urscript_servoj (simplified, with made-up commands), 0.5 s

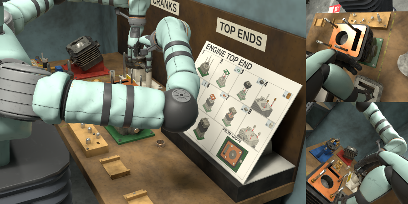R joints 77 42 -48 99 122 -63 -9, 465 49 1077, 0 38 -93, -1 93 38, 63, tips 13 2 105, 20 77 106, 5 78 105. L joints 100 65 -90 79 -94 100 61, 542 288 1010, 20 39 -90, 45 78 43, 42, tips 13 -12 104, 20 -66 106, 5 -67 105. Torso joints 239. Base. Camera -16 -945 1477, 42 80 -44, 89 -46 2
right: servoj([1.3501, 0.7312, -0.8421, 1.7282, 2.1342, -1.0977, -0.1616])
right: rq_move(56)
right: set_thumb([0.013, 0.002, 0.105])
right: set_index([0.020, 0.077, 0.106])
right: set_middle([0.005, 0.078, 0.105])
left: servoj([1.7445, 1.1388, -1.5750, 1.3748, -1.6387, 1.7504, 1.0571])
left: rq_move(123)
left: set_thumb([0.013, -0.012, 0.104])
left: set_index([0.020, -0.066, 0.106])
left: set_middle([0.005, -0.067, 0.105])
set_torso([0.239])
set_base([0.000, 0.000, 0.0000])

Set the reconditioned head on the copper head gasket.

right: servoj([1.2585, 0.8011, -0.7706, 1.8404, 2.1559, -1.0467, -0.1948])
right: rq_move(88)
right: set_thumb([0.013, 0.007, 0.105])
right: set_index([0.020, 0.072, 0.106])
right: set_middle([0.005, 0.073, 0.105])
left: servoj([1.7472, 1.0469, -1.6181, 1.2824, -1.6533, 1.7945, 0.6658])
left: rq_move(137)
left: set_thumb([0.013, -0.014, 0.104])
left: set_index([0.020, -0.064, 0.105])
left: set_middle([0.005, -0.064, 0.105])
set_base([0.000, 0.000, -0.0004])
